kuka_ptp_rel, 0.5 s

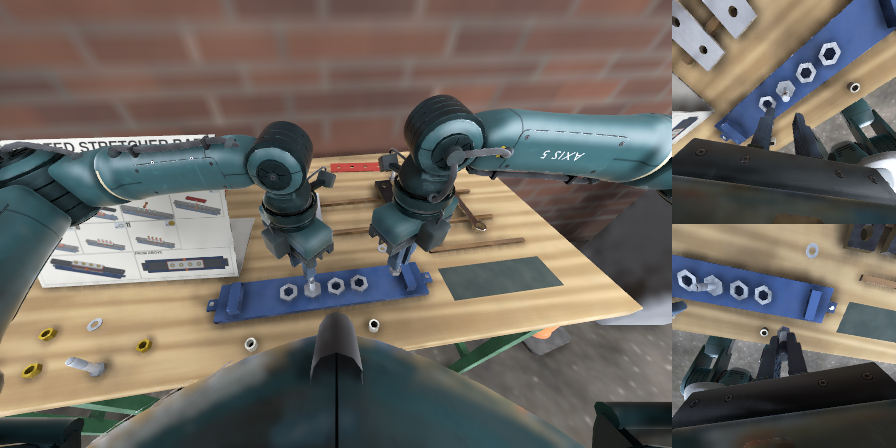R joints 97 38 -85 127 -80 94 -122, 328 -103 145, 0 0 -100, 53 -85 0, 10. L joints 86 28 -80 122 91 -98 50, 332 59 119, 1 0 -100, -70 -71 0, 26. Torso joints 374. Base. Head 0 46. Camera 110 1 453, 70 0 -72, 0 -100 0

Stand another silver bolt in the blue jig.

R: PTP_REL {A1 -0.09, A2 0.12, A3 -0.05, A4 -0.08, A5 -0.08, A6 -0.03, A7 -0.21}
R: GRIP(0.1)
L: PTP_REL {A1 -0.02, A2 -0.05, A3 -0.03, A4 -0.16, A5 -0.02, A6 0.00, A7 -0.10}
SET_base({forward -0.6, left -70.2, turn_left 15.44})
